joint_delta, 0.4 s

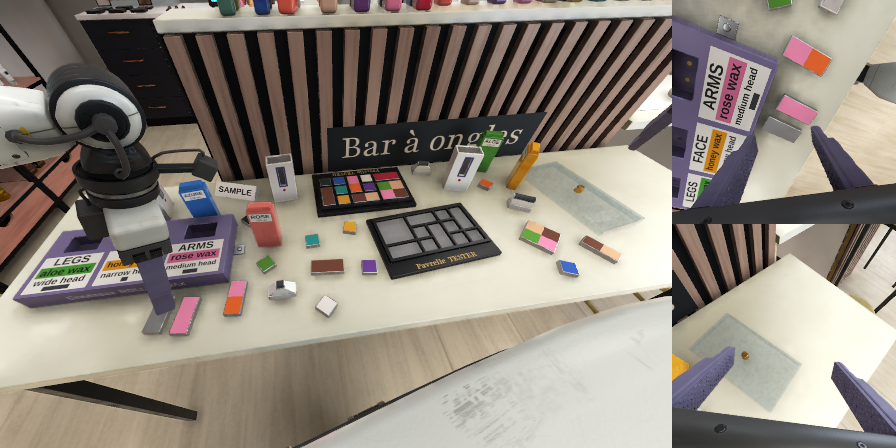R joints -30 65 73 105 -136 105 37, 283 -741 181, 26 -56 -79, -91 -42 0, 128. L joints 101 29 -96 101 -81 104 0, 417 162 81, -9 27 -96, -95 -31 0, 71. Torso joints 263. Base. Camera 144 -28 430, 62 -24 -75, -35 -94 0

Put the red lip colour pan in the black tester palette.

R500501500499500500500500 L592395347481538478416500 B500500500
